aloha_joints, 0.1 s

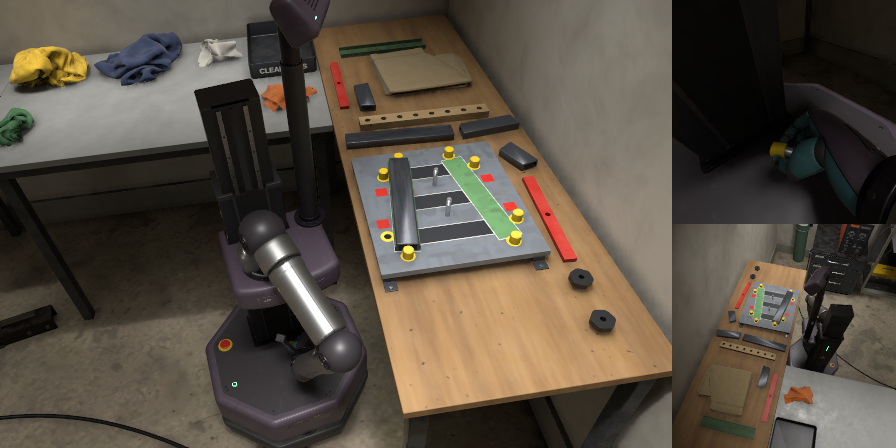R joints -16 112 -3 99 -123 -30 19, 17 28 274, -51 -39 -76, -60 80 0, 9, tips 15 30 124, 15 64 125, 6 44 67, -9 40 59, -21 39 54. Torso joints 438. Base. Camera 1044 -88 1804, -69 20 -70, 33 94 -6
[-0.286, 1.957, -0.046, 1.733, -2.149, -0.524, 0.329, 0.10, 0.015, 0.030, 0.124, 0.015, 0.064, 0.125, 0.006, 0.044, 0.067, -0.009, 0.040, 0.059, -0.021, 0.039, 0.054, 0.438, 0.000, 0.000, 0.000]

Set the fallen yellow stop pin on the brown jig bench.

[-0.282, 1.940, -0.046, 1.757, -2.146, -0.518, 0.320, 0.00, 0.016, 0.043, 0.120, 0.017, 0.051, 0.121, 0.006, 0.044, 0.066, -0.009, 0.041, 0.057, -0.021, 0.040, 0.052, 0.438, 0.000, 0.000, 0.000]
